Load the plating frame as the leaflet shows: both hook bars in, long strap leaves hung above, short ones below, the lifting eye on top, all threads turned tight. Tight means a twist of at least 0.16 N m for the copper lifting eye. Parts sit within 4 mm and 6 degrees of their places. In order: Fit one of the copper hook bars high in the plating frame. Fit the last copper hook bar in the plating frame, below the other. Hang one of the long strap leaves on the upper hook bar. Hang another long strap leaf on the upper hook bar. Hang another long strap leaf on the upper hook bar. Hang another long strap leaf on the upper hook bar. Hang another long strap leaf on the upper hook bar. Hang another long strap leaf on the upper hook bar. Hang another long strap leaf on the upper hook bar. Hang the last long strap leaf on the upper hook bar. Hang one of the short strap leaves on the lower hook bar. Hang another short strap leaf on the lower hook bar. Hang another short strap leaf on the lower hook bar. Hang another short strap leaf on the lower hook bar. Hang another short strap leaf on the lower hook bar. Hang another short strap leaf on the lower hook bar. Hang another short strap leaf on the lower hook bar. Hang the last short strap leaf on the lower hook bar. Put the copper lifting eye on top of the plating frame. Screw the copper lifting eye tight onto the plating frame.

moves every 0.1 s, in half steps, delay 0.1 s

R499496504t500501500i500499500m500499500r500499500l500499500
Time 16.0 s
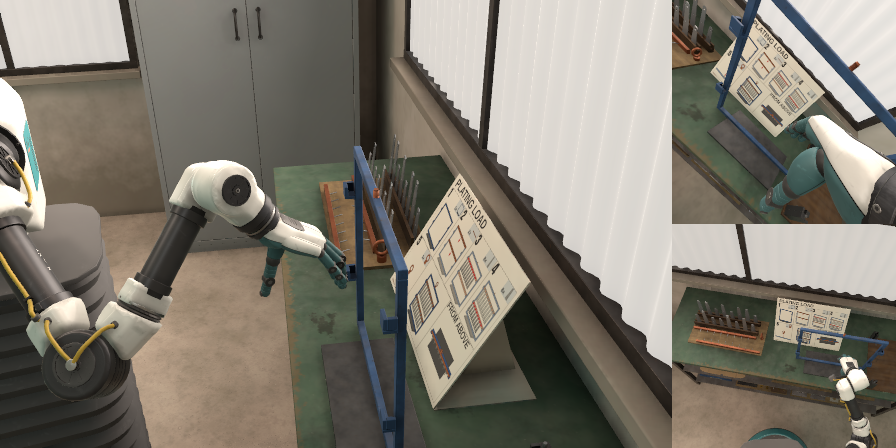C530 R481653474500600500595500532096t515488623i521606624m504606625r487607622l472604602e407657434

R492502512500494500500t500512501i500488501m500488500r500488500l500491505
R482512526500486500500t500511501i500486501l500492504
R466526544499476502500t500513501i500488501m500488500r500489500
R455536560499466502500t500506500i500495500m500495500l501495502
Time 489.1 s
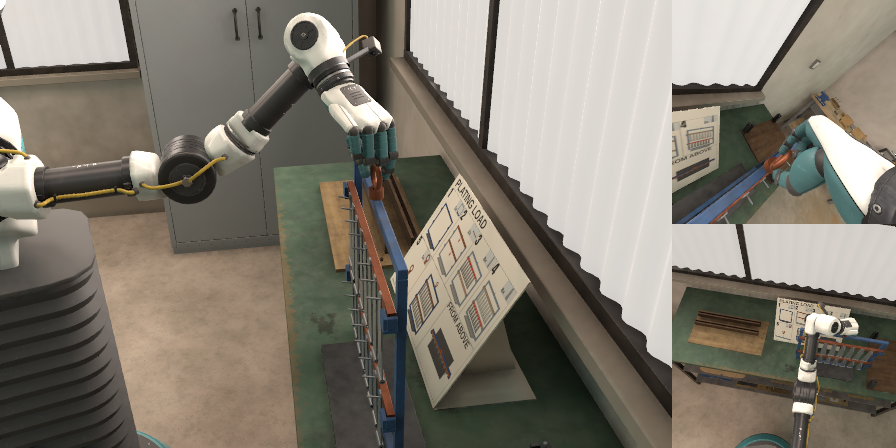C530 R511610484509599489562486423016t513524624i516567624m507544573r490541565l478540558e432619512

R496492499500468500500t501496500i499508500r500499501l501499501
R496474501500468500500t500499500i500501500
R494446505500468500500
R482432505496468493500
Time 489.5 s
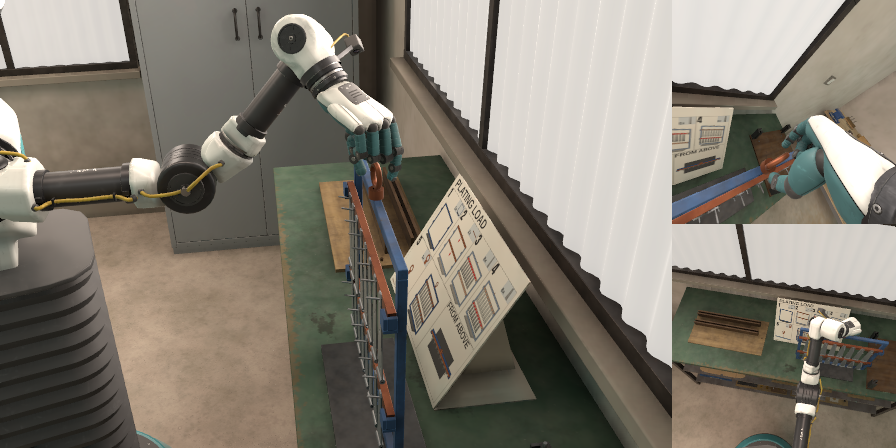C530 R511608484511599491577486437026t515519624i515576625m507544575r490540566l479539560e432622509

R460444507492472485500i500498500
R439464507488476478500i500499500
R429476508487478473500
R424480509486478471500
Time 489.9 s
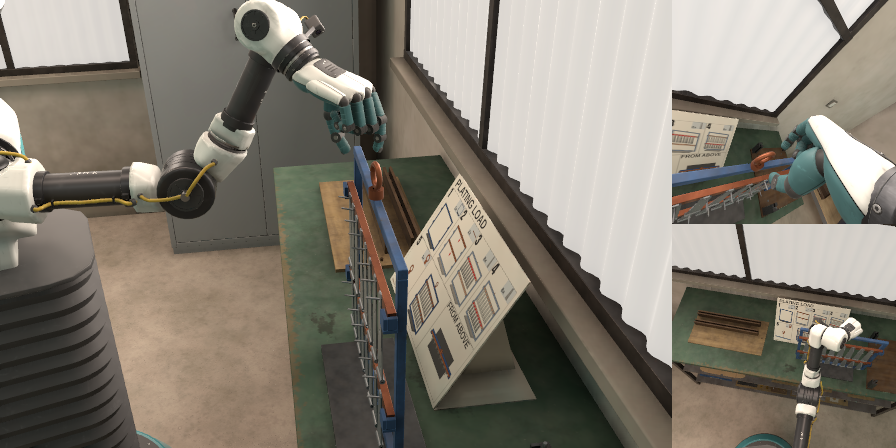C530 R504598485523597488585474454025t515519624i515575626m507544575r490540566l479539560e432624508

R422484510486478471500
R428486510487480473500
R441488507490484478500
R463490506494490486500
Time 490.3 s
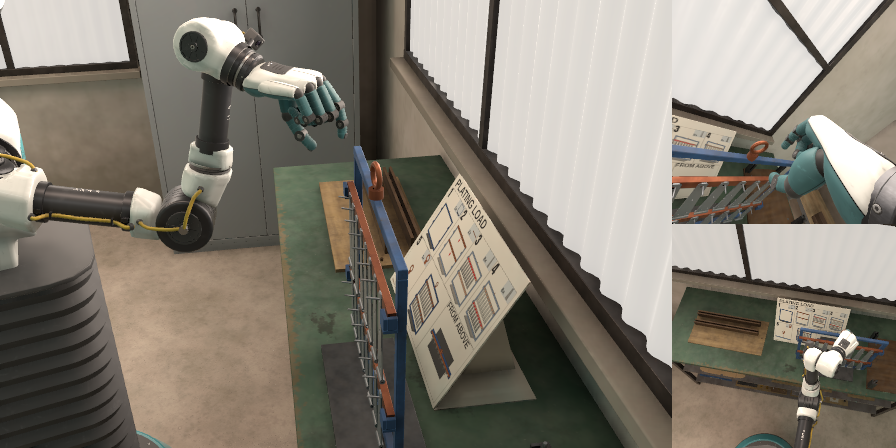C530 R491596486543589484583454469025t515519624i515575626m507544575r490540566l479539560e431638504

R480494502
R493496502
hold
hold
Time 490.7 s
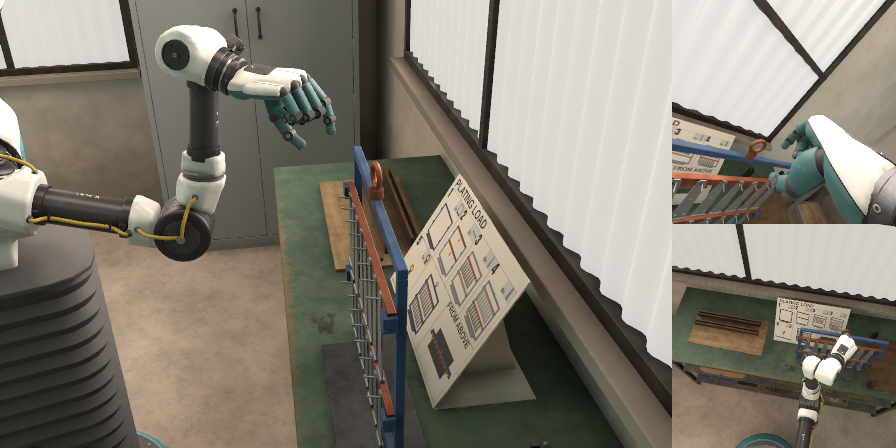C530 R488595486548586484582450473025t515519624i515575626m507544575r490540566l479539560e430642503

hold
hold
hold
hold
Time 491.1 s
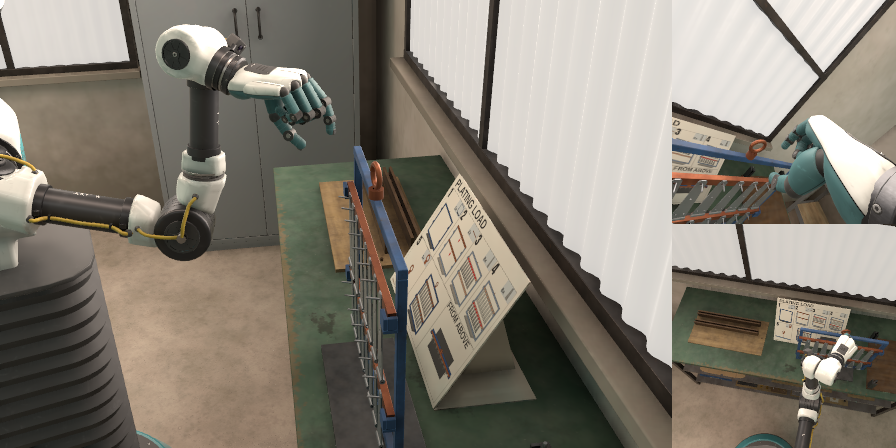C530 R488595486548586484582450472025t515519624i515575626m507544575r490540566l479539560e430642503

hold
hold
hold
hold
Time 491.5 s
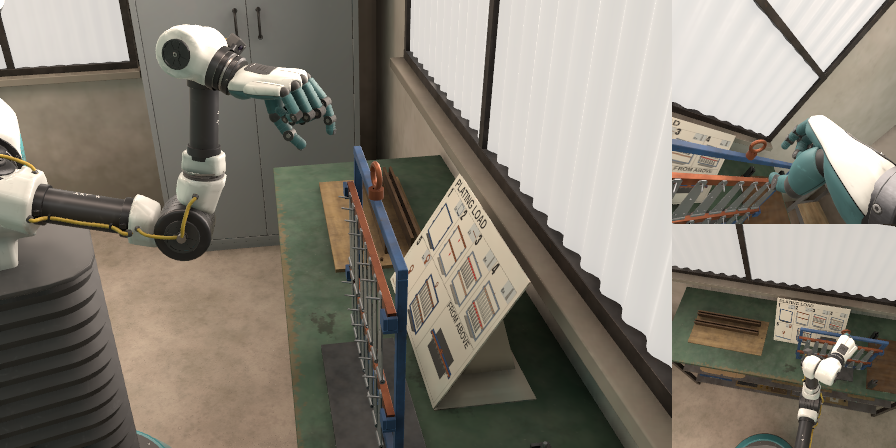C530 R488595486547587484582450472025t515519624i515575626m507544575r490540566l479539560e430642503

done
